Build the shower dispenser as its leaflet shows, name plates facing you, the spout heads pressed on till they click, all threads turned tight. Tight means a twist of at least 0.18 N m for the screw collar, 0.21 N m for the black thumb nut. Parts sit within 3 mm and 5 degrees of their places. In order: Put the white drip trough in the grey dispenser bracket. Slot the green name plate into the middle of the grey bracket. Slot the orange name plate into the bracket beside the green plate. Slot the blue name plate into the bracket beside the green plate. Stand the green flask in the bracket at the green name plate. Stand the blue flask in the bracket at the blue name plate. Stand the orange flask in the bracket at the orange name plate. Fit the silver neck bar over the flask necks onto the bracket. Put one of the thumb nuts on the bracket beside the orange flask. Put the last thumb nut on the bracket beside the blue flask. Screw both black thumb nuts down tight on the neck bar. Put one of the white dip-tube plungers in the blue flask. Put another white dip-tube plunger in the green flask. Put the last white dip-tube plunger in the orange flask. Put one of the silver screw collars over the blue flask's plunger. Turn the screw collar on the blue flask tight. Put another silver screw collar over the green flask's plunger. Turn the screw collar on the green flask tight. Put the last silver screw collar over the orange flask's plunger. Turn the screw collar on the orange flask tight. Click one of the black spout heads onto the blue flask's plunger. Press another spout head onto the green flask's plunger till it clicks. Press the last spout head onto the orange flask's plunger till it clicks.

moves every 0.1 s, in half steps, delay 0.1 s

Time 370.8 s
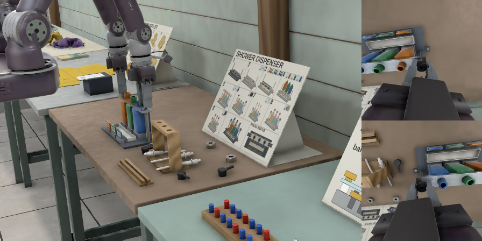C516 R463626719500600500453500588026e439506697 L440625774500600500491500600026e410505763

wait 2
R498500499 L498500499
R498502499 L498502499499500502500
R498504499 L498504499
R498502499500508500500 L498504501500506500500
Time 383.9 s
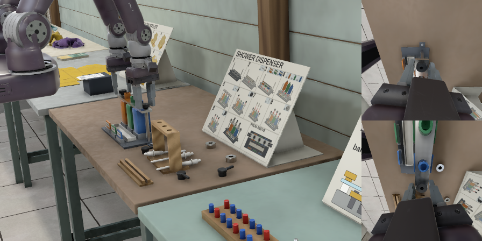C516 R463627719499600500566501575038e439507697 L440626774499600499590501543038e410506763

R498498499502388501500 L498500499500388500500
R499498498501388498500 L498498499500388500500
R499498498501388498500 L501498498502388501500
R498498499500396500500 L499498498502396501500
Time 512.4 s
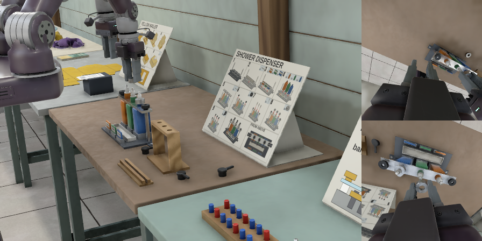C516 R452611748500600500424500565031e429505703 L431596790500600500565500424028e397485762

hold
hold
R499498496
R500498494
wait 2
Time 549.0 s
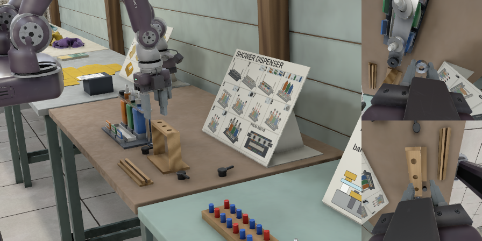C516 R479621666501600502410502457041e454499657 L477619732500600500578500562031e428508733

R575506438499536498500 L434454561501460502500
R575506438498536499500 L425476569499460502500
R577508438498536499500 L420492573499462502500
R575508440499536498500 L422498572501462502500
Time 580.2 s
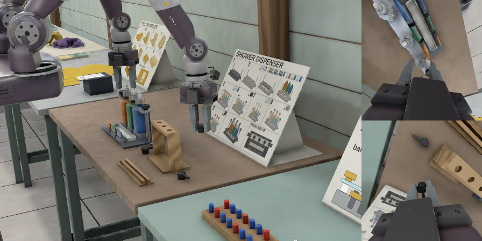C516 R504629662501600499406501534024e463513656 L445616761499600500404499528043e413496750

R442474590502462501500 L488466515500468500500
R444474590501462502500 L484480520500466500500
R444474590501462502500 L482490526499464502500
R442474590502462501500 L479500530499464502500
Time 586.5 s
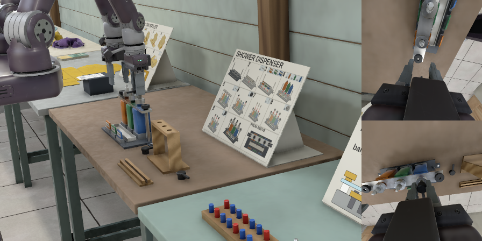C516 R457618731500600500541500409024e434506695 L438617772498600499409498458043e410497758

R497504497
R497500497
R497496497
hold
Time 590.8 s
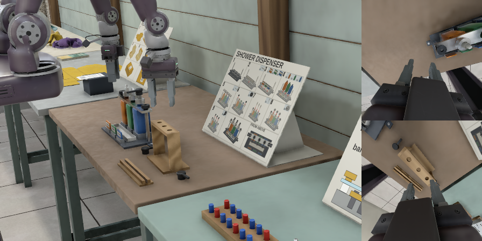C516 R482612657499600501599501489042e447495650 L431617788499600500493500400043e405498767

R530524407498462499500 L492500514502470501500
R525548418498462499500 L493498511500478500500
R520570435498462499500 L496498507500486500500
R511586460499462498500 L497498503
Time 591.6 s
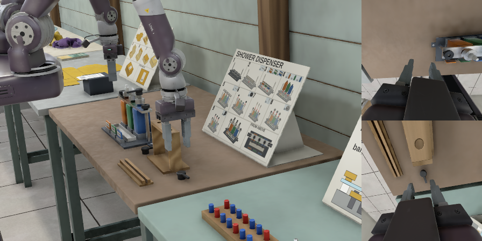C516 R490637636498600501592501540042e462515638 L430617791499600500514500401043e404498769

R500542500499490498500
R498520499 L498498499
hold
hold
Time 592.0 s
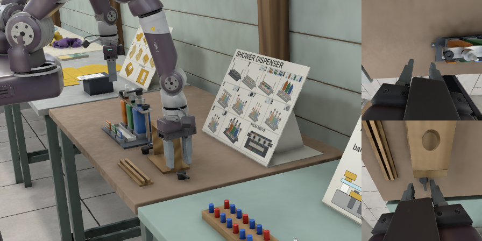C516 R490647636499600500587501548042e466524638 L430617791499600500514500401043e404499769

hold
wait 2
R498500501 L498500501
hold
hold
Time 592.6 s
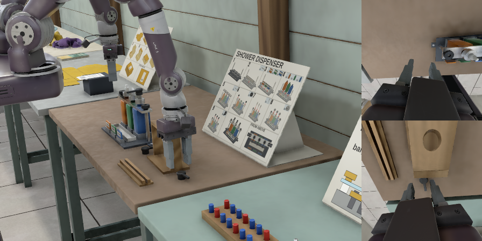C516 R490647636499600500588501548042e466524638 L430617791499600500514500401043e404499769

hold
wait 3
R503510505
R506522510501502498500
R504532507
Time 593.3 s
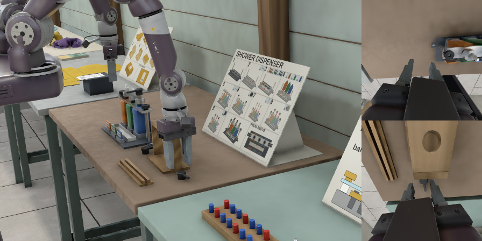C516 R490649637499600500588501548042e467526638 L430617791499600500514500401043e404499769

R501536502
R500532500
R498522499
R498510499
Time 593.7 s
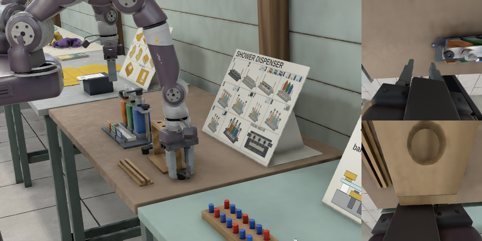C516 R491656637500600500588500548042e468532638 L430617791499600500514500401043e404499769

hold
L498498501
R498498499500500500460
R498498499500500500460
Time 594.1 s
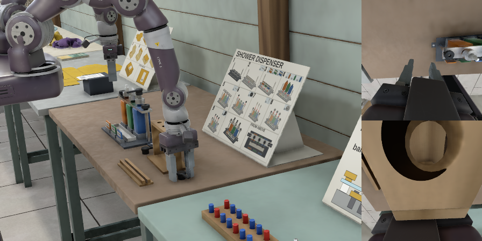C516 R491657637500600500588500548042e469533638 L430617791499600500514500401043e404499769

R500498500500500500460
hold
hold
hold
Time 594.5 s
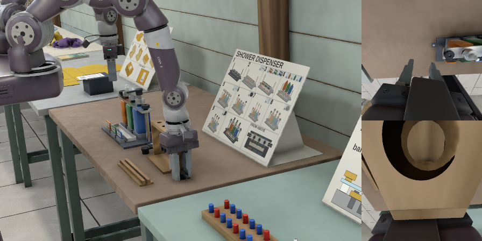C516 R491657637500600500588500548024e469533638 L430617791499600500514500401043e404499769

R498478499500504500500
R496454499500508500500
R496426499500518500500
R496406501500526500500
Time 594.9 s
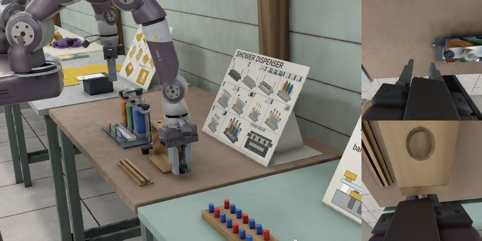C516 R491648637500600500591500541024e466525639 L430617791499600500514500401043e404499769

R498392501500532500500
R498388501501534502500
R498386501501534502500
R496388507499534502500
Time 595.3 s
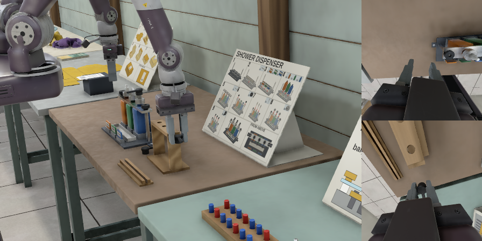C516 R491625637501600500598499518024e457506640 L430617791499600500514500401043e404499769

R488398528499534502500
R479412552501534502500
R471442577501532502500
R465470596501532502500
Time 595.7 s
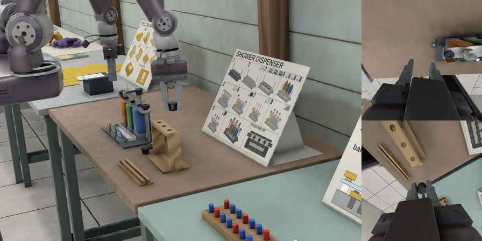C516 R488608645501600500600499497024e448495644 L430617791499600500514500401043e404499769

R463490606502534501500
R462500608502534501500
R463502606504534501500
R463502606504534501500
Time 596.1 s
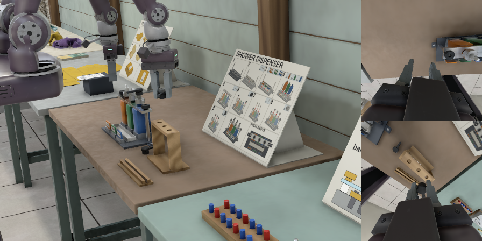C516 R480606667500600499596499472024e442491655 L430617791499600500514500401043e404499769

R462504608504534501500
R462504608502534499500
R462504610502534499500
R462502608504532501500
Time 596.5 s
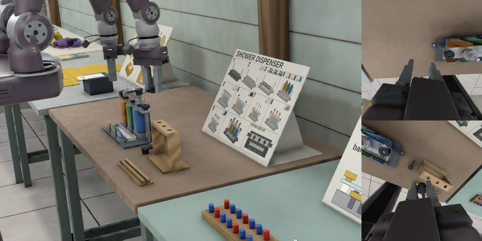C516 R471607692501600498585499447024e438492671 L430617791499600500514500401043e404499769

R462502608504532501500
R461504605504534501500
R460504607504534501500
R462502608504534501500
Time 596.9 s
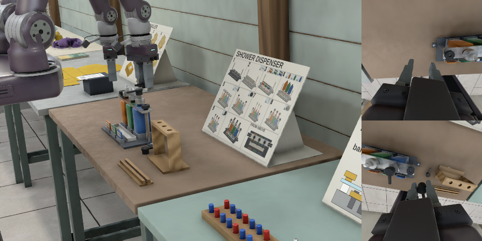C516 R463608715500600499569499428024e434496683 L430617792499600500514500401043e404499769

R462502608502534501500
R462502608502534501500
R464504600504532501500
R467502590504528499500
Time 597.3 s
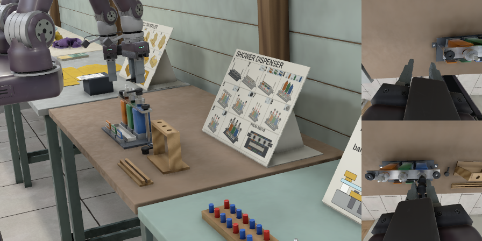C516 R455609737500600499549499413024e430502695 L430617792499600500514500401043e404499769

R475502568502522499500
R482502543502514501500
R490500520
R496498505502502501500
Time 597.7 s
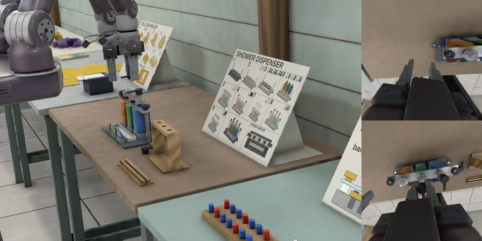C516 R451610748500600499540499408024e428506701 L430617792499600500514500401043e404499769

hold
hold
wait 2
R499498496
hold
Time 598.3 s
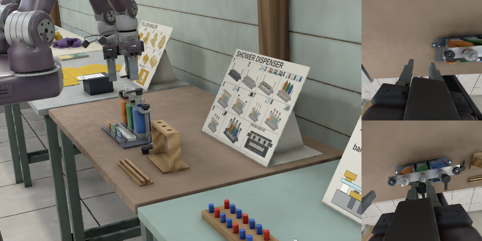C516 R451609748500600500539500408024e428505701 L430617792499600500514500401043e404499769

hold
hold
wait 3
R498512493
R494526492
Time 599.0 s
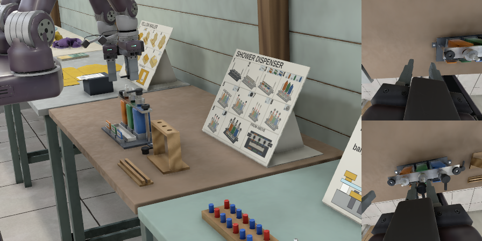C516 R451610748500600500539500408024e428506701 L430617792499600500514500401043e404499769

R494528492
R494520492
R495512495502500501500
R497506497
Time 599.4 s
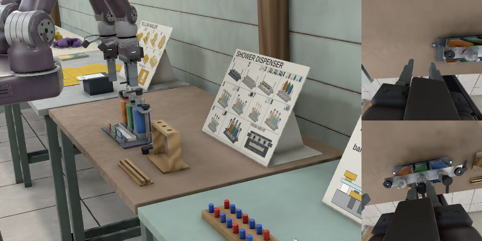C516 R450615746500600500539500408024e429508702 L430617792499600500514500401043e404499769

R499502498
R499502498
R499504498
R499504498
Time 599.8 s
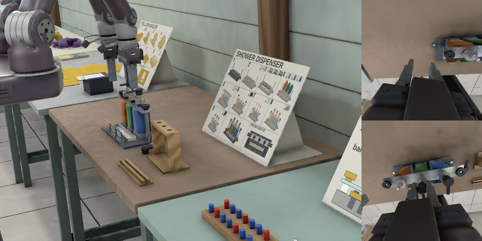C516 R450616746499600500539500408024e429509702 L430617792499600500514500401043e404499769

hold
hold
R499500498
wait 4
R499504498
R499508498
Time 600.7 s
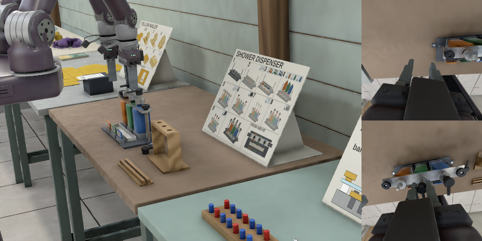C516 R450617746500600500539500408024e429509702 L430617792499600500514500401043e404499769

R499512498
R499514498
R499516498
R499518498
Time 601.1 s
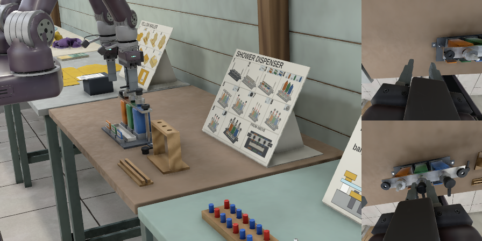C516 R450618746500600500539500408024e429510703 L430617791499600500514500401043e404499769

hold
hold
R499506498
R499500498
R499496498
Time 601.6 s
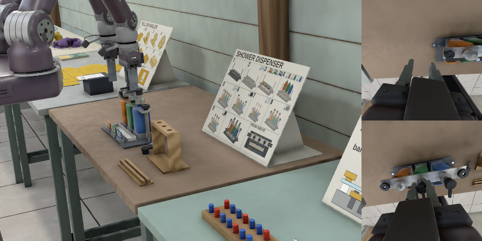C516 R450619746499600500539500408024e429511703 L430617792499600500514500401043e404499769

R499494498500500500500
R499492498
hold
hold
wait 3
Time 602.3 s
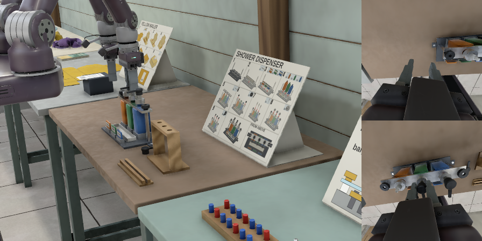C516 R450619746499600500539500408024e429510703 L430617792499600500514500401043e404499769

hold
R499498498501500504500
R497502497500498506500
R497506497
R497510497499500502500
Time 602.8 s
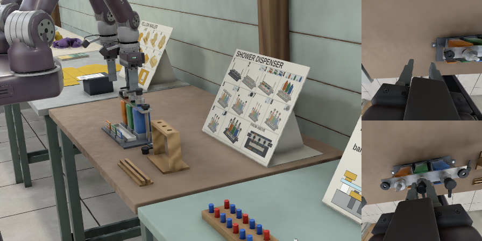C516 R450619746497600500540502408024e430511703 L430617791499600500514500401043e404499769

R497512497
hold
R499506498
R499502496500500500515
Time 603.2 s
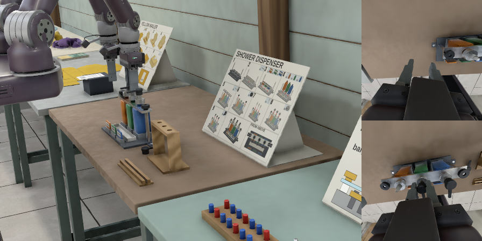C516 R450619746496600500540502408024e430511703 L430617791499600500514500401043e404499769

hold
R499500498
hold
hold
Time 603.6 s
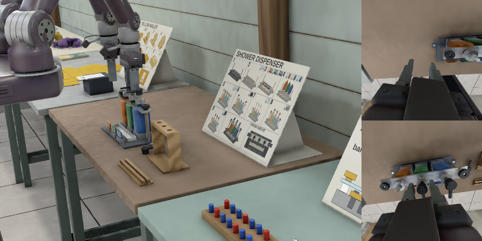C516 R450619746496600500540501408039e430511703 L430617792499600500514500401043e404499769

hold
hold
R499478496 L500482494500506500500
R503456490 L502466484500514500500
R517444467500502500500 L506464454500522500500
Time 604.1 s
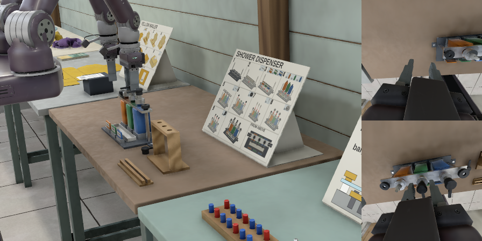C516 R451616746496600500540502408039e430508701 L430615791499600500511500401043e403496767

R534446445 L512474425500530500500
R550464424500502500500 L519486408500534500500
R558486410499504498500 L521494402500536500500
R563498407 L519496400498536499500
